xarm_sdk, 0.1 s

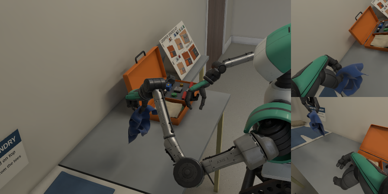R 426 -189 960, -13 48 -87, 96 26 0, 31, tips 15 23 124, 24 69 126, 6 70 126, -10 40 66, -21 39 60. L 576 113 1093, 12 -7 -99, -89 43 -14, 1, tips 16 -41 122, 23 -58 124, 6 -57 123, -10 -43 56, -22 -42 51. Base. Camera 30 1116 1838, 39 -76 -51, -91 -42 -6
right.set_servo_cartesian([426.4, -189.1, 960.1, -179.9, -29.7, 105.3])
right.set_gripper_position(278)
right.move_thumb(15.3, 23.5, 124.3)
right.move_index(23.8, 69.5, 125.7)
right.move_middle(6.2, 70.3, 125.7)
right.move_ring(-10.1, 40.5, 66.3)
right.move_little(-21.5, 39.1, 59.5)
left.set_servo_cartesian([575.9, 112.7, 1093.4, -172.1, -0.4, -115.8])
left.set_gripper_position(13)
left.move_thumb(15.8, -41.3, 121.8)
left.move_index(22.9, -58.4, 124.3)
left.move_middle(5.8, -57.0, 123.4)
left.move_ring(-10.1, -43.0, 55.8)
left.move_little(-21.7, -41.6, 51.1)
base.move(0.0, 0.0, 0.0)

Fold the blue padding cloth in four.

right.set_servo_cartesian([425.8, -188.5, 960.6, -179.9, -29.7, 105.3])
right.set_gripper_position(279)
right.move_thumb(15.4, 23.2, 124.4)
right.move_index(23.8, 69.6, 125.6)
right.move_middle(6.2, 70.3, 125.6)
right.move_little(-21.1, 39.1, 59.6)
left.set_servo_cartesian([575.2, 113.4, 1094.0, -172.1, -0.4, -115.7])
left.set_gripper_position(0)
left.move_thumb(16.0, -49.0, 118.9)
left.move_index(22.2, -53.2, 122.5)
left.move_middle(5.7, -53.2, 121.8)
left.move_ring(-10.2, -43.4, 55.6)
left.move_little(-21.3, -41.6, 51.1)
